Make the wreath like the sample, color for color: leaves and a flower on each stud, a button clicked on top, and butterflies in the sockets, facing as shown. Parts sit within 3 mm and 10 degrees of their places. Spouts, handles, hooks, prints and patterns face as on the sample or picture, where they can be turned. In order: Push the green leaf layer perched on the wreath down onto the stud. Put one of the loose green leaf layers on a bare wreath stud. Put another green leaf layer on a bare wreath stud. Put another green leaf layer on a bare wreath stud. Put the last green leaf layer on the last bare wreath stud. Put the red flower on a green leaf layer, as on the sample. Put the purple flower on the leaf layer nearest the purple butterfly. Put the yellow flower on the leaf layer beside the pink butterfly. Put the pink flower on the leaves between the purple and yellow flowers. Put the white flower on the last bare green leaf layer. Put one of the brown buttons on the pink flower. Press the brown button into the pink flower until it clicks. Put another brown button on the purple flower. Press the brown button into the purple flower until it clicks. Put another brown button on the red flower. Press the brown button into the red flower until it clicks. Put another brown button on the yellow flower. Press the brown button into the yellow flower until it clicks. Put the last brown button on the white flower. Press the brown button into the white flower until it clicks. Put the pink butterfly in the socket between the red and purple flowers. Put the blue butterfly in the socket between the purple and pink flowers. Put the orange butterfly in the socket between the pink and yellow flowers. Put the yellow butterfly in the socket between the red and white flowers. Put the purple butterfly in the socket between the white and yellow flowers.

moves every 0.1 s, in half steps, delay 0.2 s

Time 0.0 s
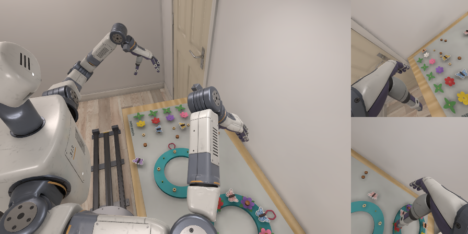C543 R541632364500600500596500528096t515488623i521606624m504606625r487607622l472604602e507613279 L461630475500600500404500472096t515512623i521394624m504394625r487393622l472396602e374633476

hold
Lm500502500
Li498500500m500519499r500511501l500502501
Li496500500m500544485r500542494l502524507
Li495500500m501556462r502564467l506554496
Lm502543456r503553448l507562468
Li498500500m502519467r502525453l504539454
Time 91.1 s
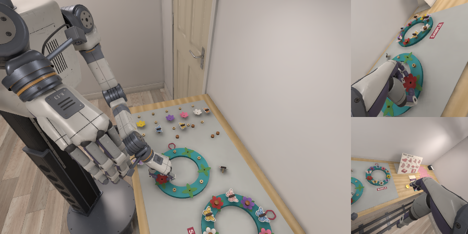C543 R464575305500600500587500450096t515488623i521606624m504606625r487607622l472604602e398553251 L484691356500600500402500518022t516479606i517428608m507457570r490459563l479461557e426641438

hold
hold
hold
Li500501499
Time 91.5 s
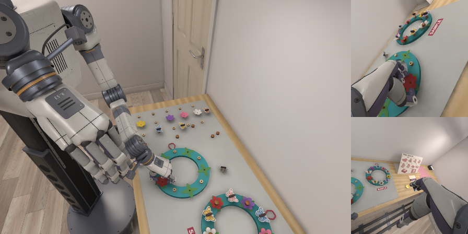C543 R464575305500600500587500450096t515488623i521606624m504606625r487607622l472604602e398553251 L484695356500600500402500519022t516479606i517428608m507457570r490459563l479461557e426642437

L500498500t500501500i500498499m500500502r500501501l500500501
Lt499504501i499495500m500500504r500500502l500500502
L500494500i499494500
L500476500t500504500r500500502l500500502
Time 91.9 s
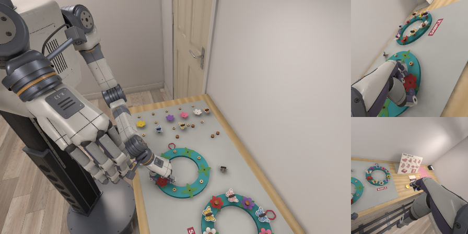C543 R464575305500600500587500450096t515488623i521606624m504606625r487607622l472604602e398553251 L484695356500600500402500519022t516479606i517428607m507457570r490459563l479461557e426642437

L501458504i500498500
L502452526500498500500e507498525
L504458554500496500500
L505472583499492502500
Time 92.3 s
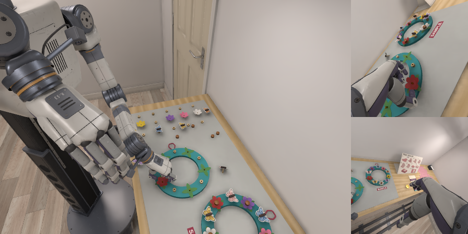C543 R464575305500600500587500450096t515488623i521606624m504606625r487607622l472604602e398553251 L484691356500600500402500518029t516484607i516422607m507457574r490459565l478461559e426642438

L506484605499488502500
L506494613502486501500
L507498616502484501500e481488586
L508500614500482500500e481484586
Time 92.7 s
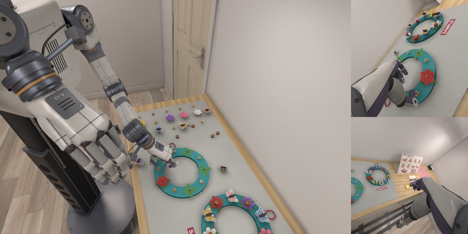C543 R464575305500600500587500450096t515488623i521606624m504606625r487607622l472604602e397553251 L485684371500600499401500514029t516484607i516422608m507457574r490460566l478461559e424641450

L509502616500482500500e477480585
L508502614500480500500e475476578
L507500616502480501500
L507500616500480500500
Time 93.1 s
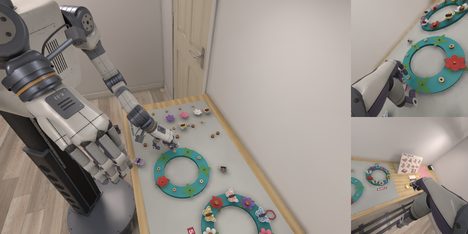C543 R464575305500600500587500450096t515488623i521606624m504606625r487607622l472604602e397553251 L487684393500600499400500502029t516484607i516422608m507457574r490460566l478461559e420638467

L507500616500480500500
L507500616500480500500
L507500616502480501500e480456569
L507500616502482501500e484450570
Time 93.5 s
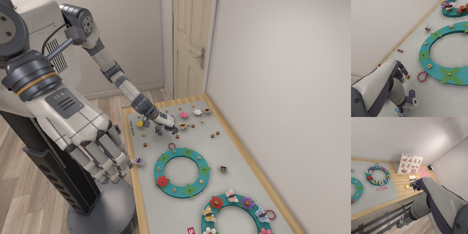C543 R464575305500600500587500450096t515488623i521606624m504606625r487607622l472604602e397553251 L488684416500600499401500489029t516484607i516422608m507457574r490460566l478461559e414632482

L508502614500484500500e483448566
L508506612500486500500e482448562
L508510606500488500500e485450554
L505516582502492501500e488464536
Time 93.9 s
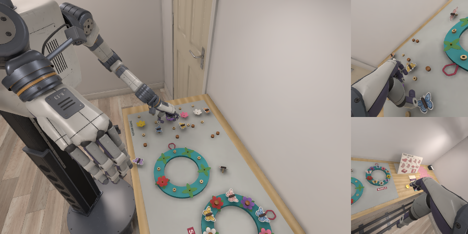C543 R464575305500600500587500450096t515488623i521606624m504606625r487607622l472604602e397553251 L489684436500600500403500478029t516484607i516422608m507457574r490460566l478461559e410623495

L503522556e490480518
L502518528500498500500e494492504
Le497498501
L500502500
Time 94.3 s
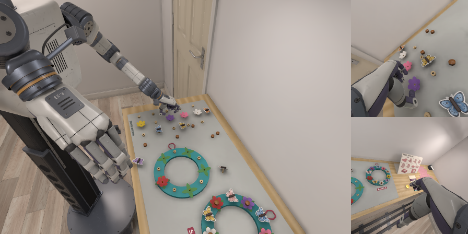C543 R464575305500600500587500450096t515488623i521606624m504606625r487607622l472604602e398553251 L490687456499600500404499471029t516484607i516422608m507457574r490460566l478461559e408615503

hold
hold
L501522498503500499500
L503544497
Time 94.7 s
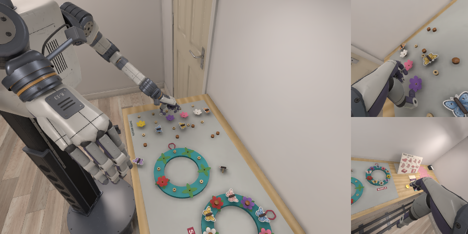C543 R464575305500600500587500450096t515488623i521606624m504606625r487607622l472604602e398553251 L490688457500600499405500470029t516484607i516422608m507457574r490460566l478461559e407615503

L501546496
L501530498
L500514500
hold
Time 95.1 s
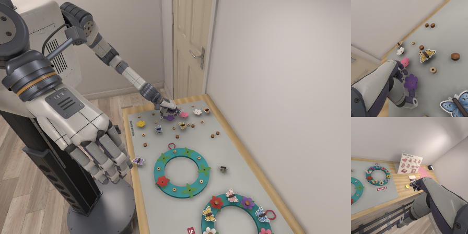C543 R464575305500600500587500450096t515488623i521606624m504606625r487607622l472604602e398553251 L491695457500600500405500470029t516484607i516422608m507457574r490460566l478461559e407618500

hold
hold
Lt500495500i500505500
hold
Li501505500
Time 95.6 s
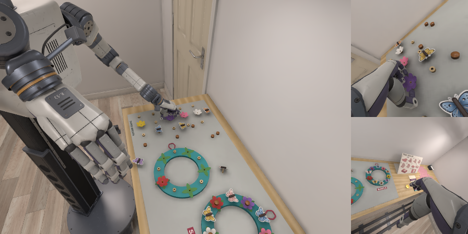C543 R464575305500600500587500450096t515488623i521606624m504606625r487607622l472604602e398553251 L491696457500600500405500470029t516484607i516422608m507457574r490460566l478461559e406619499

Lt500501500i500501500
Lt500500499i500501500m500500499r500500499l501500499
Lm500500498r500500498l501500498
L500490500m500500497
L500468500i500501500r500500498l500500498
L500450487500502500500t500499500e509480518
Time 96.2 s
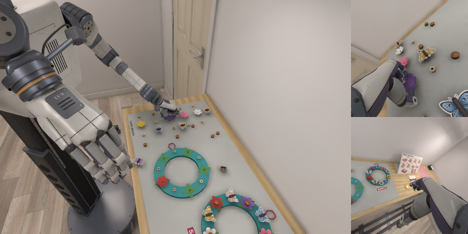C543 R464575305500600500587500450096t515488623i521606624m504606625r487607622l472604602e398553251 L491696457500600500405500470023t516480606i517427608m507457573r490460565l479461559e406619499

L496444465500506500500m500500499e515488511
L494452435500510500500i500502499e517506493
L491468405500516500500t500499500
L490484388500522500500
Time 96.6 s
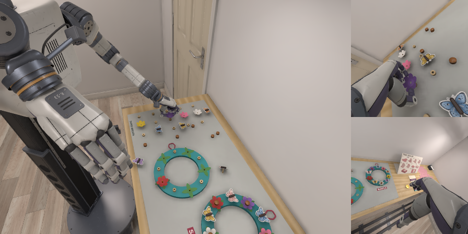C543 R464575305500600500587500450096t515488623i521606624m504606625r487607622l472604602e398553251 L490688454501600501404501472022t516479606i517428608m507457571r490460563l479461557e408617502

L489496379500526500500i500502500
L489500379499528502500
L487500378499530502500e531542443
L487500378499530502500e532538441
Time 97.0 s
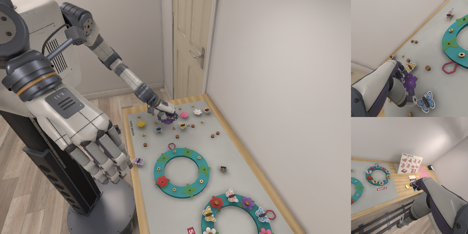C543 R464575305500600500587500450096t515488623i521606624m504606625r487607622l472604602e398552251 L488684434501600501401501485022t516479606i517428607m507457570r490460563l479461557e411624494

L489500379498530499500e532536435
L489502379498526499500e528536427
L488506381500524500500e525534422
L489512396500518500500e521528427
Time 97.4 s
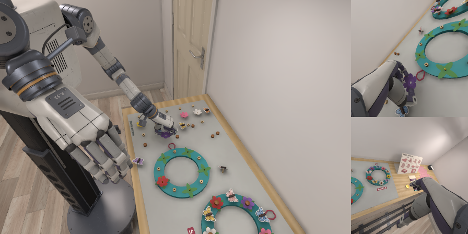C543 R464575305500600500587500450096t515488623i521606624m504606625r487607622l472604602e398553251 L486684410500600500400500505022t516479606i517428608m507457570r490460563l479461557e417632482

L491522424500512500500
L495522456498506499500
L498514480
hold
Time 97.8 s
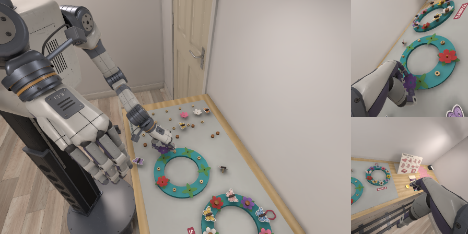C543 R464575304500600500587500450096t515488623i521606624m504606625r487607622l472604602e398553251 L484686389500600501402500518022t516479606i517428608m507457570r490460563l479461557e421638468

hold
hold
L502518501
L504536499
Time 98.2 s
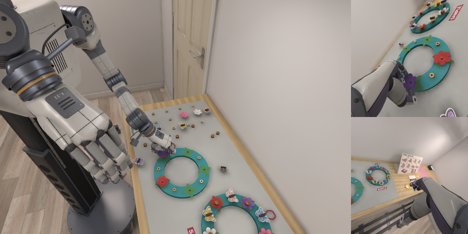C543 R464575305500600500587500450096t515488623i521606624m504606625r487607622l472604602e398553251 L484688387500600500402500519022t516479606i517428608m507457570r490460563l479461557e421638466

L503540499
L502528501
L500514500
hold
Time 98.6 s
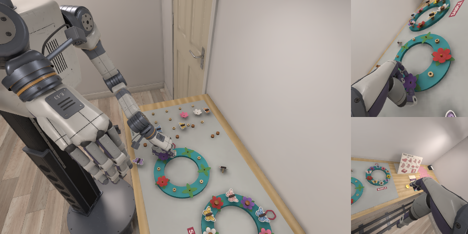C543 R464575305500600500587500450096t515488623i521606624m504606625r487607622l472604602e398553251 L485692387500600500402500519022t516479606i517428608m507457570r490460563l479461557e421639465

hold
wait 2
L500498500t500501500i500498499m500500502r500500501l500500501
Lt498504501i499495500m500500503r500500502l500500502
L500494500t499505501i499494500m500500504
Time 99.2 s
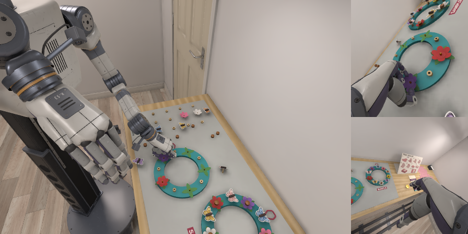C543 R464575305500600500587500450096t515488623i521606624m504606625r487607622l472604602e398553251 L485695387500600500402500519022t516479606i517428608m507457570r490460563l479461557e420639465

L499476502t500504500r500500502
L498458506l501500501
L487452521500502500500r500500501
L473458544500508500500
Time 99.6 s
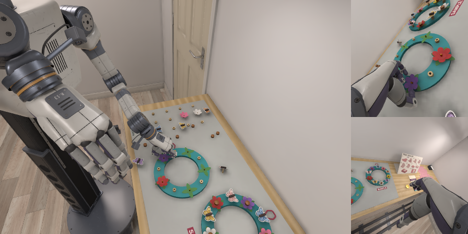C543 R464575305500600500587500450096t515488623i521606624m504606625r487607622l472604602e398553251 L485692387500600500402500519029t515484607i516422608m507457574r490460565l478461559e420639465

L456472572502516501500e486462594
L448484590499522502500
L440494601499528502500
L440498601500532500500
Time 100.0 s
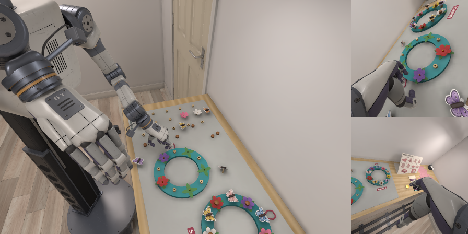C543 R464575304500600500587500450096t515488623i521606624m504606625r487607622l472604602e397553251 L479685396500600500403500525029t516484607i516422608m507457575r490460566l479461559e419635475

L441500599500534500500
L441500599500534500500
L442500601500532500500
L440502601499530502500
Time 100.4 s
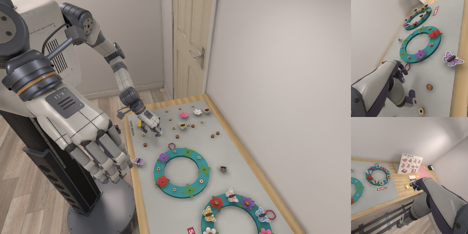C543 R464575305500600500587500450096t515488623i521606624m504606625r487607622l472604602e397553251 L468684414500600500410500543029t516484607i516422608m507457575r490460566l479461559e415618500

L443506599499528502500e511378564
L445510592500524500500e508396547
L456518572500516500500e498432527
L470524547502510501500e488472511
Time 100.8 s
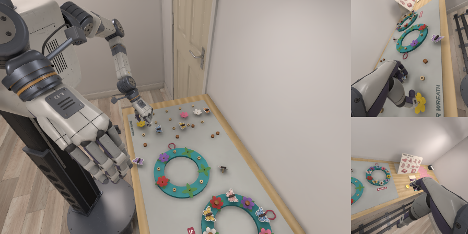C543 R464575305500600500587500450096t515488623i521606624m504606625r487607622l472604602e397553251 L455685436500600500422500563029t516484607i516422608m507457575r490460566l479461559e415594517

L486518525
hold
hold
hold
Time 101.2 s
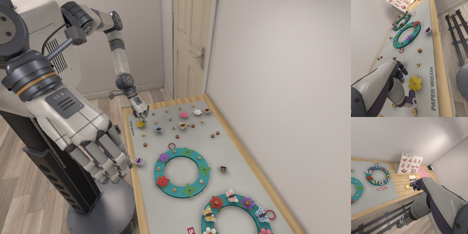C543 R464575305500600500587500450096t515488623i521606624m504606625r487607622l472604602e397553251 L450688444500600500426500567029t516484607i516422608m507457575r490460566l479461559e414585520

L500500500
L500504500
L503524499498500499500
L505542497498502499500
L505544497
L503530497
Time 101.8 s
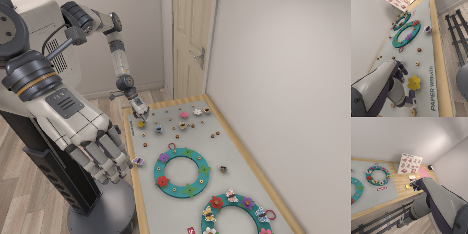C543 R464575305500600500587500450096t515488623i521606624m504606625r487607622l472604602e398553251 L450691444500600500426500567029t516484607i516422608m507457575r490460566l479461559e413586520

L501516498
hold
hold
hold
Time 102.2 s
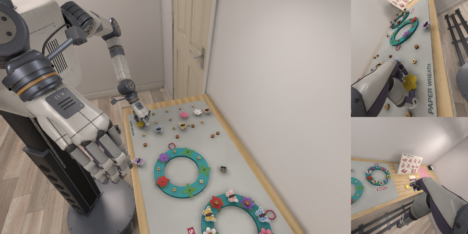C543 R464575305500600500587500450096t515488623i521606624m504606625r487607622l472604602e398553251 L451696444500600500427500568029t516484607i516422608m507457575r490460566l479461559e411592518

Lt501495500i501505500
hold
Li501505500
Lt500501500i500501500
Lt500500499i500501499m500500498r500500499l500500499
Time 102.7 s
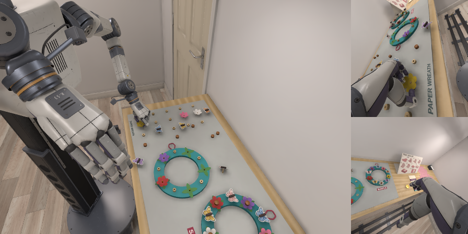C543 R464575305500600500587500450096t515488623i521606624m504606625r487607622l472604602e398553251 L451696444500600500427500568025t516481607i516425608m507457575r490460566l479461559e411592518

Lm500500497r500500498l500500498
L500488500r500500497
L500468500t500499500i500501500m500500498l500500498
L511450493499498502500
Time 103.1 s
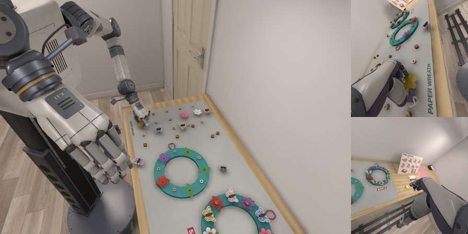C543 R464575305500600500587500450096t515488623i521606624m504606625r487607622l472604602e398553251 L451696444500600500427500568023t517480606i517427607m507457572r490460565l479461558e411592518

L526444477499496502500m500500499
L550452455500492500500t500499500m500500503r500500503l500500503
L571468435500488500500t500498500i500501500m500500501r500500502l500500502
L586484421500486500500r500499500l501500500
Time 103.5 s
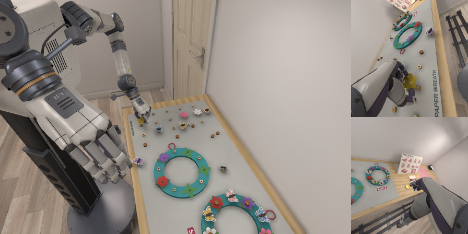C543 R463575305500600500587500450096t515488623i521606624m504606625r487607622l472604602e398553251 L454687441500600499425500567022t517480606i517428607m507457571r490460563l479461557e415587519

L590494416500484500500i500502500m500500498
L590498416500482500500l500500498
L590500416500480500500r500500499
L590500416500478500500
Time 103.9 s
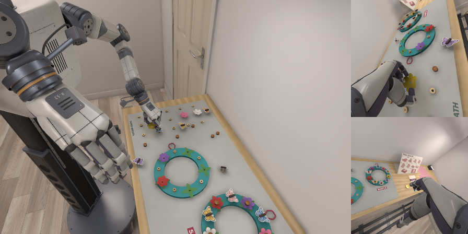C543 R464575305500600500587500450096t515488623i521606624m504606625r487607622l472604602e398553251 L471684426500600500419500559022t517479607i517428608m507457572r490459564l479461557e422599513

L593500414500478500500e544584409
L593498414501478498500e548574402
L593498414501478498500
L590500417500478500500
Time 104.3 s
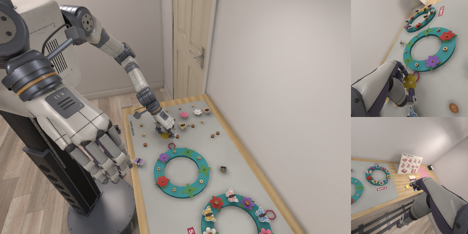C543 R464575305500600500587500450096t515488623i521606624m504606625r487607622l472604602e398553251 L489684409499600500411499546022t517479607i517428608m507457571r490459563l478461557e429617497

L591500418500478500500
L591500418501480498500
L592498416501480498500
L590502416501482498500e556506384
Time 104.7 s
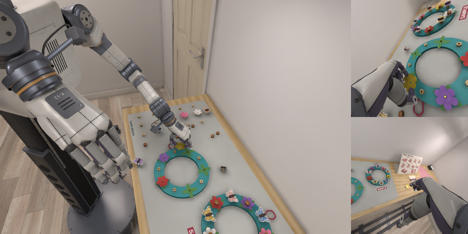C543 R464575305500600500587500450096t515488623i521606624m504606625r487607622l472604602e398553251 L507684393499600500406499533022t517479607i517428608m507457571r490459563l478461557e439629476

L590504417501484498500
L575512430501488498500
L557520447498492499500
L533522471
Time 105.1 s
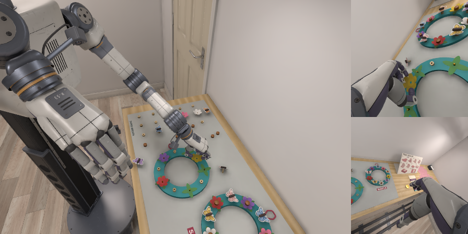C543 R464575305500600500587500450096t515488623i521606624m504606625r487607622l472604602e398553251 L525685377499600500402499522022t517479607i517428608m507457571r490459563l478461557e450631453

L514514490501498498500
hold
hold
hold
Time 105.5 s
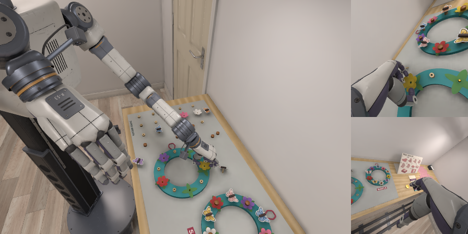C543 R464575305500600500587500450096t515488623i521606624m504606625r487607622l472604602e398553251 L530688371499600500402499519022t517479607i517428608m507457571r490459563l478461557e455629441

L504520499
L506536500
L504540499
L502528501
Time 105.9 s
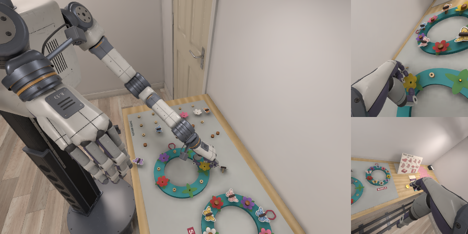C543 R464575305500600500587500450096t515488623i521606624m504606625r487607622l472604602e398553251 L531690371500600500402500519022t517479607i517428608m507457571r490459563l478461557e455629440

L500514500
L500506500
hold
hold
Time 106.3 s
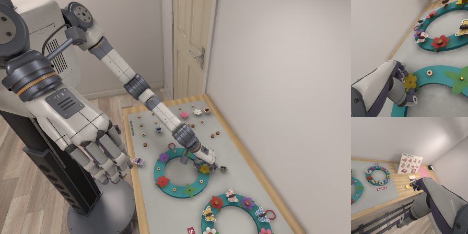C543 R464575305500600500587500450096t515488623i521606624m504606625r487607622l472604602e398553251 L531695371500600500402500519022t517479607i517428608m507457571r490459563l478461557e454629438

hold
L500498500i500501500
Lt500500499i500501500
L500498500t500502500i500498500
L500494500t498504501i499495500
L500476500t498505501
